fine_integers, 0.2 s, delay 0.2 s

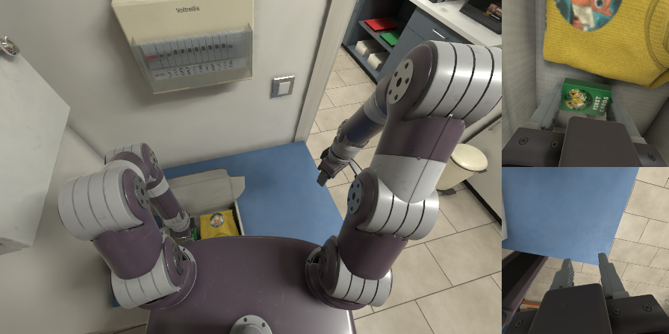R 360 -253 288, 0 0 -100, 60 -80 0, 40. L 250 252 22, 0 0 -100, -97 -26 0, 67. Base. Head 0 58. Camera 11 0 915, 53 0 -85, 0 -100 0
35950,-25261,28796,29777,9981,4,4049,24977,25247,2230,24895,-19130,46,6740,0,0,0,1,10117

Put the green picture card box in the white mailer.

35987,-25234,28781,29778,9981,-3,4049,25119,25267,2265,24918,-19154,-27,8040,6,-2,0,-4,10116
